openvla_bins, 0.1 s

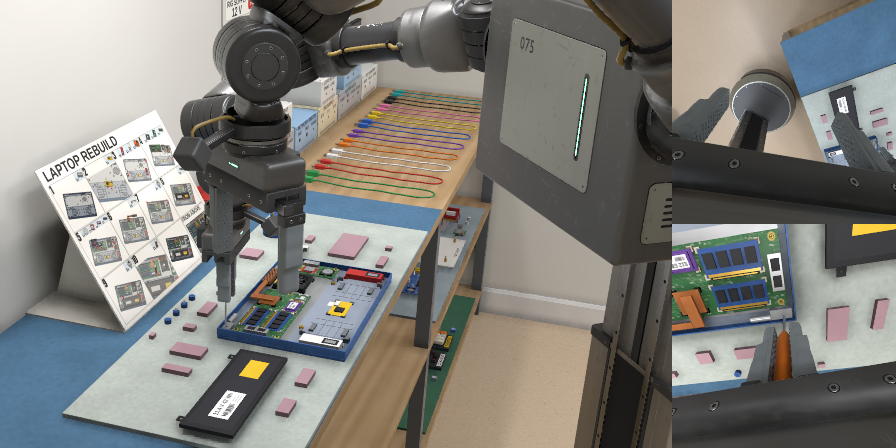R -179 110 1530, -4 93 37, -20 35 -92, 14. L -84 37 964, -4 93 37, -62 -31 72, 110. Base. Camera 766, 4 -93 -37

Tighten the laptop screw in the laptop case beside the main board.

128 128 128 128 128 128 0 128 128 128 128 128 128 255 128 128 128
